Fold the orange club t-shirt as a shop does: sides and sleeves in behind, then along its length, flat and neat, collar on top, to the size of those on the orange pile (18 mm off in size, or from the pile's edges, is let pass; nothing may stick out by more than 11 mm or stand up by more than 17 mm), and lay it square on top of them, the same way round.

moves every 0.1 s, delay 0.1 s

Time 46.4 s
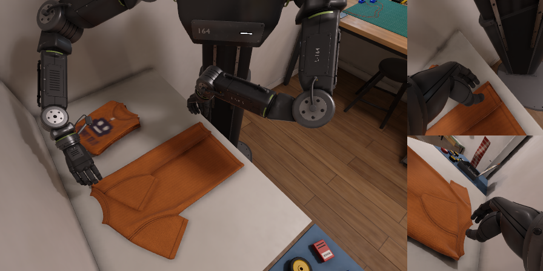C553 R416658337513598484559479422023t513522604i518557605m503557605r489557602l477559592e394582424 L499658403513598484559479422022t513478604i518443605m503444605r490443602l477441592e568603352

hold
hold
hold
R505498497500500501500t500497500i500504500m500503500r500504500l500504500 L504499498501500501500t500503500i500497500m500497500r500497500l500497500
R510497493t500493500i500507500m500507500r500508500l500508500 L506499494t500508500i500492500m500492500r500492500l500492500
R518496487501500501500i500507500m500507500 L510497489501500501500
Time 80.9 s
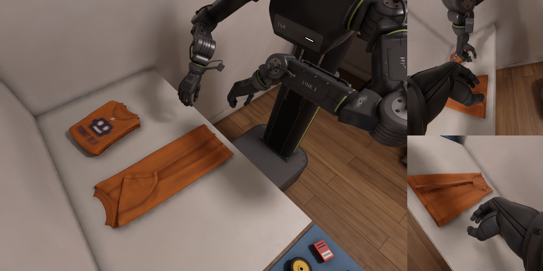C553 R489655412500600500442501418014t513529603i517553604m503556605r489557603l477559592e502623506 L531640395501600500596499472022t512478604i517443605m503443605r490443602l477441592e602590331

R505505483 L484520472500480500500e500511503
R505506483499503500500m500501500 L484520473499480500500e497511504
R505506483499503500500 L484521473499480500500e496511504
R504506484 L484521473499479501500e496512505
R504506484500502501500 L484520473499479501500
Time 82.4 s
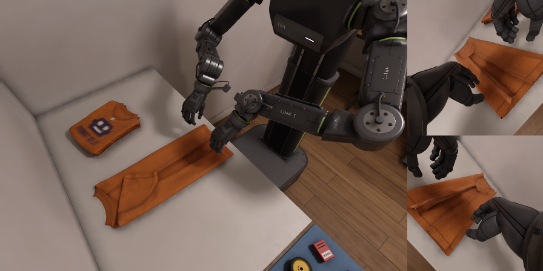C553 R492661395500600500435500424022t512522605i517556605m503557605r489557603l477559592e506630488 L514661367501600500591499540022t512478604i517443605m503443605r490443602l477441592e598603337

hold
hold
hold
L500499502
R500500502
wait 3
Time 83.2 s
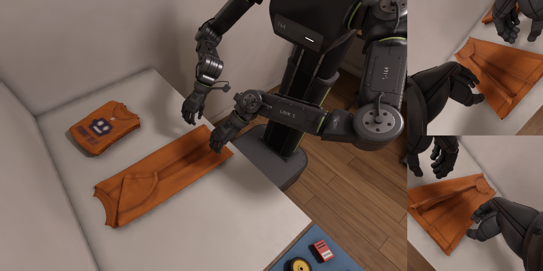C553 R492661396500600500435500424022t512522605i517556605m503557605r489557603l477559592e506630488 L513661367500600500591500541022t512478604i517443605m503443605r490443602l477441592e598603337

hold
R500502500 L500502501
R500506500 L500506500
R500511500 L500512500
R499516500 L499516499
R499520499 L499520499e497508504
R498524499 L499524499e497509505
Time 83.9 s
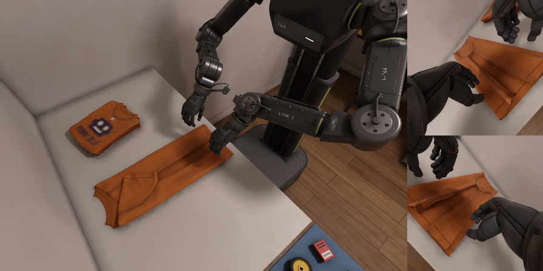C553 R492664396500600500435500424022t512522605i517556605m503557605r489557603l477559592e507631489 L513664367500600500591500541022t512478604i517443605m503443605r490443602l477441592e598604338

R498526499 L499526498e497510506
R498526499 L499526498e497511507
R498525499 L499525498e497511507
R499522500 L499522499e497510507
R499518500 L499518499e497508506
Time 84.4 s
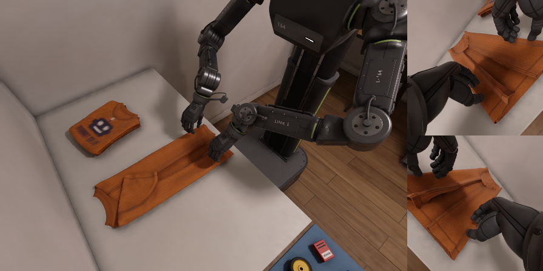C553 R491674395500600501435501424022t512522605i517556605m503557605r489557603l477559592e509633488 L512675366501600500591499541022t512478604i517443605m503443605r490443602l477441592e597608340

R499513500 L500513500
R500508500 L500508500
hold
hold
hold
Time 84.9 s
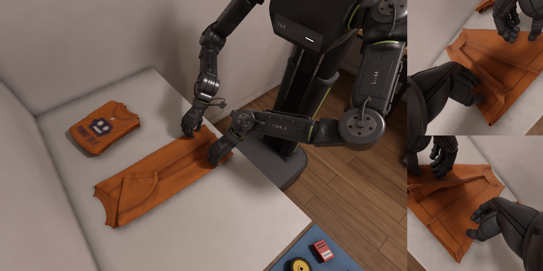C553 R490680395500600500435500424022t512522605i517556605m503557605r489557603l477559592e510634488 L512680366500600500591500541022t512478604i517443605m503443605r490443602l477441592e597611341

hold
hold
L501501501
R501501501
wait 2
R500501500
L500501500
Rt501500500 Lm501500500
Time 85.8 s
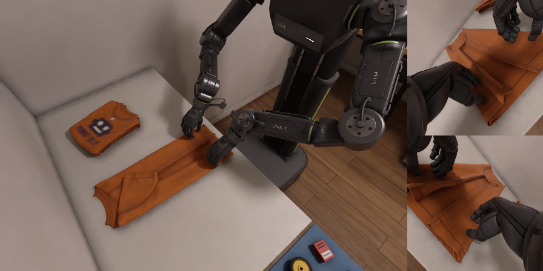C553 R490680395500600500435500424022t512522605i517556605m503557605r489557603l477559592e511634488 L512680366500600500591500541022t512478604i517443605m503443605r490443602l477441592e597611342

R501501501i501501500
hold
L501501501
Lr499500500
Rm500500501
Lm499500501
Li501500501r500499500
hold
Ri499501501 Lm500499500
Rm501501500 Lt501500501
hold
R501501501 L502501501i500499500
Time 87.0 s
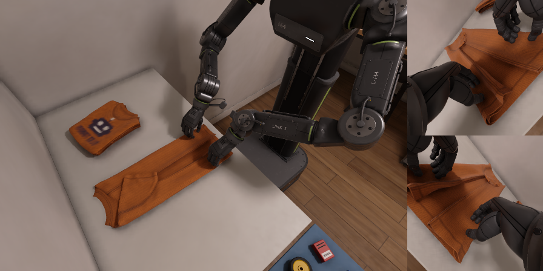C553 R490680395500600500435500424022t513522604i517556606m504557605r489557603l477559592e511634488 L512680366500600500591500541021t513478605i518444606m503443605r489443602l477441592e596611342

R502502502 L503501502
R504501504i500501500 L504502503
R506501505m499500500 L506502505
R508501507t500499500 L508501506i499500499r500501500
R509502507 L510501507t500502499
R510501508i501500499 L511501508i500501499
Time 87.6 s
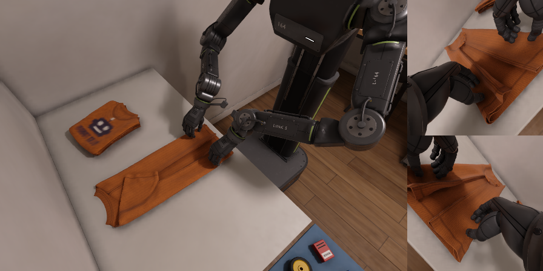C553 R492680396500600500435500424022t513523604i517557606m503557605r489557603l477559592e511635489 L513680367500600500591500541021t513477605i518443606m503443605r489442602l477441592e597611341

R511501508500500500500t500498500 L511502508i500501500
R511501509 L511501508
R511501509m500499500 L511501508t500498500m500501500r500504500l500504500
R511502509t500499500i500501500r500499500l500498500 L511501509t501493499i500502499m500502499r500505500
R511502508t500505499i500499500m500498499r500496500l500495500 L511502509t501491498i500504499m500503499l500504500
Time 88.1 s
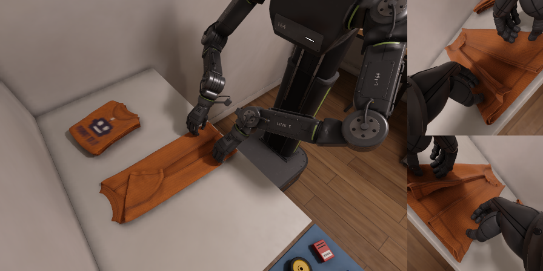C553 R496680399500600500435500424023t513522604i518557605m503557605r489557603l477559592e513636492 L517680370500600500591500541022t513477604i517443605m503443605r489444602l477442592e600612341

R511501508t501509498i499496499m500497499 L512502508
R511501509t501510498 L512501508t500498500i500501500l500502500
R511501508 L511501508t500502501r500501500
R510502508t500502500r500498500l500499500 L510501508t499503501i500499500
R509501507t500498501i500500501 L509501507t499503501i500499501m500500501r500502500l500501500
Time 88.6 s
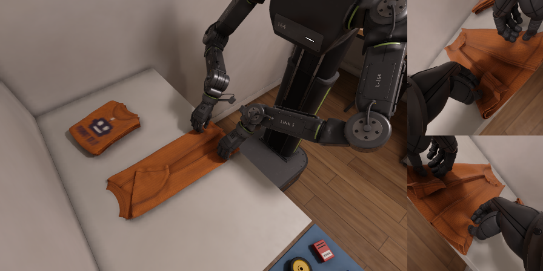C553 R500681401500600500435500424010t514532602i517554604m503555604r489553603l477554592e514636496 L521681373500600500591500541012t513470603i517445604m503446604r489448602l477447592e602613341

R508501506t499496502l500498500 L508502506t500503501
R506502505m500499501r500498500 L507502505t500503501
R505502504t500497501l500498500 L506502504m500501500l500501500
Rm500498500r500498500l500498500
R503502503 Lr500501500
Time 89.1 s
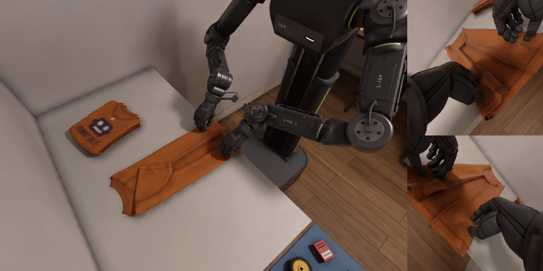C553 R502681403500600500435499424013t513529604i517555605m503554605r489550603l477552592e515637497 L524681375500600500591500541016t513473604i517444605m503445605r489450602l476448592e604614341

R502502502t500498500
hold
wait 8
R500501501 L501501501
R501499501t500498501 L502499501
R501496501 L502496501
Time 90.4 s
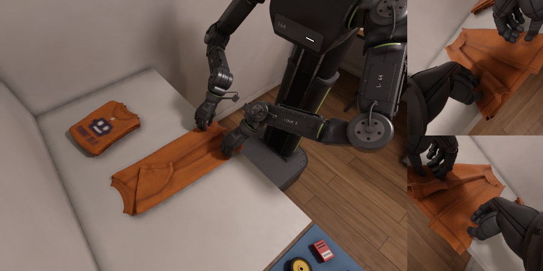C553 R503681404500600500435500424015t513527604i517554605m503554605r489549603l477550592e515637498 L524680375500600500591500541016t513473604i517444605m503446605r489450602l476449592e604614341

R501493502 L502493501500499500500
R500490502500501500500 L501490501
R501489501 L501489501
R501490501 L501491501
R501493500t500497500i501502501m500504501r500507499l500507500 L501493500t500504500i500499500m500497500r500492500l500493500
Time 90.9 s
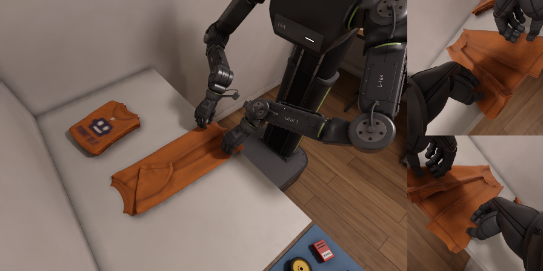C553 R503677404500600500435500424016t513525605i517554605m503553605r489549603l477550592e515636498 L524677375500600500591500541016t513474604i517444605m503446605r489451602l476449592e604613341

L501496500
Rt500497500i500502500r500507500l500507500
hold
hold
hold
hold
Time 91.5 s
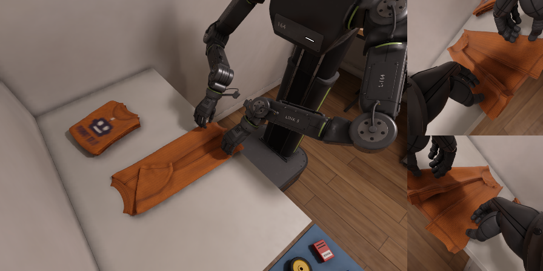C553 R503676404500600500435500424022t513522605i517557605m503557606r489557602l477559592e515636498 L524676375500600500591500541022t513478604i517443605m503443605r489443602l476442592e605613340

R502498502499500501500t500495500i500505500m500505500r500505500l500505500 L502498502499500502500t500506500i500494500m500494500r500494500l500494500
R505496504497500502500t500489500i500510500m500511500r500510500l500509500 L505496504498500504500t500512500i500488500m500489500r501490500l500488500
R508494507494500505500t500484500i500515500m500514500r501511500l500515500 L508494506497500506500t500516500i500484500m500485500r501486500l500484500
R510492509492500507500t500487500i500513500m500513500r500512500l501510500 L511492508496500509500m500488500r500488500
R513491511490500508500t500492500r500509500 L513491510494500511500t500507500l501494499
R514491512489500509500l500503499 L515491511494500513500
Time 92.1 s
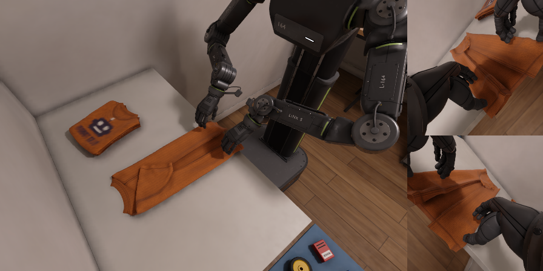C553 R504675405496600495435493425050t513508605i517571605m503570606r490569602l477573592e516637501 L526675377494600497591506541051t513492604i517428606m503429605r490429602l476425592e607614340

R515492512488500510500 L516492512493500515500
R515493512488500511500l500502500 L516493511493500515500e517509504
R515494512487500511500 L516494511493500515500
R515495512487500511500 L514495511493500515500
R514497511487500511500e518500523 L514497511493500516500e520515510
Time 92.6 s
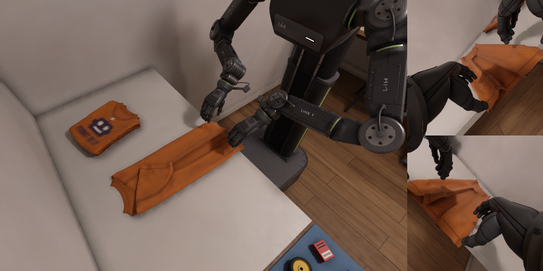C553 R510672409482596479437473427057t513505605i517574605m503574606r489575602l477576591e523638511 L531671380475596488588527540056t513495604i517426605m503426605r489426602l477424591e614618341

R513498510487500511500 L513498510493500516500e524518514
R513500510487500511500 L514500510493500516500e527520517
R512502510487500511500 L513502509493500515500e528521519
R512504510487500511500 L513505509493500515500e527521521
R512507510487500511500 L513507509493500515500e526520522
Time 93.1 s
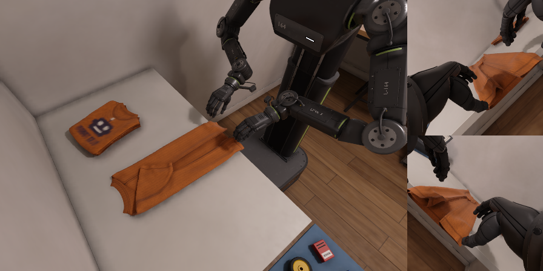C553 R514671413468587463443451434057t513505605i517574605m503574606r489575602l477574592e531638519 L536670384456587480579549536056t513495604i517426605m503426605r489425602l477424591e624624347

R513509510487500511500 L513509510493500516500e525519523
R513511510487500511500 L513511509493500516500e523518525
R512513509488500511500 L512513509493500515500e520517525
R511513508488499511500 L511514508493500515500e518516525
R509513507487499511500 L509513507492500515500e514515525
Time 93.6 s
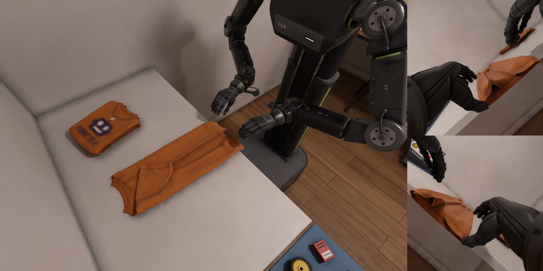C553 R518674416455573449451432445057t513505605i517574605m503574606r489575602l477574592e539639524 L540674387438574472567568531056t513495604i517426605m503426605r489425602l477424591e633632356

R508513505487499510500 L508513506493500515500e511514525
R504515503488500510500 L505515503493500514500e507514525
R501517500490500509500 L501517501494500513500e503514524
R494517495491500507500 L494518496495500510500e499513522
R489515491493499506500 L488516492496500508500e495512519
